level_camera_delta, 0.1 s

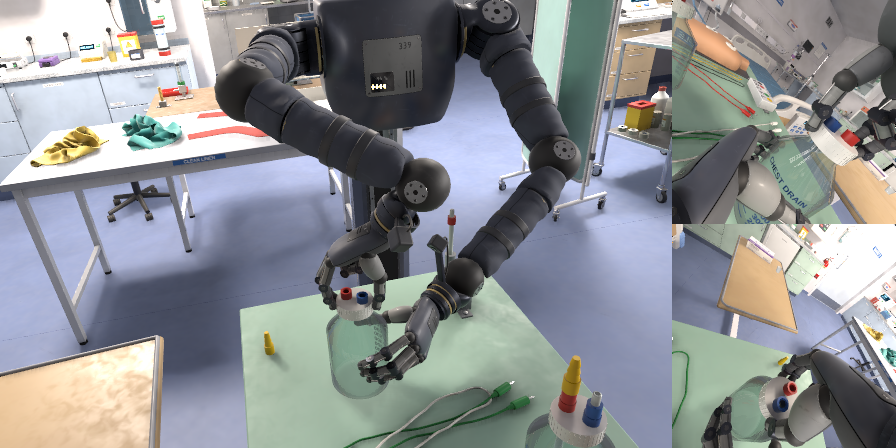R -11 484 622, 0 100 0, -97 0 23, 51, tips 16 13 124, 24 79 125, 7 80 125, -10 41 57, -22 42 51. L -1 572 619, -96 26 -5, -5 1 100, 94, tips 15 12 123, 21 -98 126, 5 -98 126, -13 -95 122, -27 -92 108. Base. Camera 652, -4 48 87, 100 8 0

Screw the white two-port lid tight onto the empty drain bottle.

R500500500500496500487t500502500i500499500m500499500r500500500l500500500 L500500500500500500485t501480504i499512502m500509500r500504501l500498500 B500500500
